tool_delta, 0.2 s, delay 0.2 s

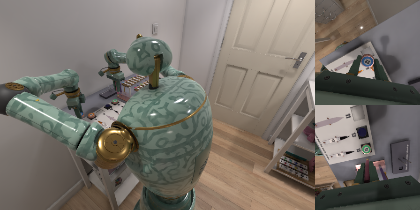R -242 515 867, 1 100 -1, -82 1 57, 11. L -399 545 646, 0 100 0, -22 0 97, 36. Base. Camera 625, 2 59 81, 100 -3 0

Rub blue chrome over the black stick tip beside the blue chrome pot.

R584501506499501500489 L500500500500500500486 B500500500
